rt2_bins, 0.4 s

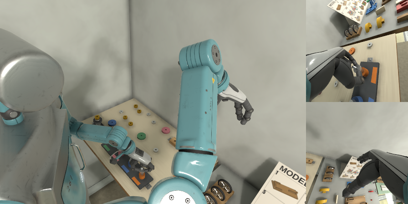R 552 -30 1295, 0 0 -100, 100 0 0, 96, tips 15 -12 123, 21 106 124, 4 106 125. L 367 171 850, 0 0 -100, -96 29 0, 10, tips 18 -29 107, 18 -64 108, 6 -44 62. Base. Camera 261 -415 1670, 19 79 -59, 98 -22 3

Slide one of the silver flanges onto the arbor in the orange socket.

0 128 128 128 128 128 128 0 128 128 128 128 128 128 128 128 128 128 128 122 128 128 128 255 128 128 128 128 128 128 128 128 128 128 128 128
